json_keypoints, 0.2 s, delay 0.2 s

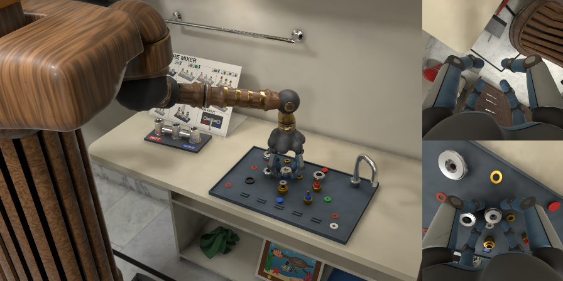R 655 -413 31, 0 0 -100, -47 -88 0, 56, tips 0 -37 179, 37 0 179, 0 38 179, -37 0 179. L 436 300 276, 0 0 -100, -26 -96 0, 60, tips 0 40 179, 39 0 179, 0 -40 179, -40 0 179. Base. Camera -692 -786 1067, 75 37 -54, 40 -91 -6
{"right": {"points": [655.0, -412.7, 150.9, 672.9, -379.4, 30.9, 637.0, -446.2, 30.9], "thumb": [0.0, -37.3, 178.5], "index": [37.4, 0.0, 178.9], "middle": [-0.2, 38.1, 179.0], "ring": [-37.5, 0.1, 178.8]}, "left": {"points": [436.1, 299.4, 395.5, 425.8, 261.0, 275.4, 447.0, 338.2, 275.6], "thumb": [0.0, 39.8, 178.8], "index": [39.4, 0.0, 178.7], "middle": [0.0, -39.8, 178.8], "ring": [-39.6, 0.0, 178.6]}, "base": [0.0, 0.0, 0.000]}

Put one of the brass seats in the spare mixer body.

{"right": {"points": [654.8, -412.6, 169.4, 672.6, -379.5, 49.4, 636.9, -446.1, 49.5], "thumb": [0.0, -37.7, 178.1], "index": [38.1, 0.4, 178.4], "middle": [-0.2, 37.6, 179.0], "ring": [-37.7, 0.0, 178.5]}, "left": {"points": [436.2, 299.3, 395.5, 425.9, 261.0, 275.4, 447.0, 338.0, 275.6], "index": [39.7, 0.0, 178.8], "middle": [0.0, -39.9, 178.5], "ring": [-39.9, 0.0, 178.8]}, "base": [0.1, 0.2, 0.000]}
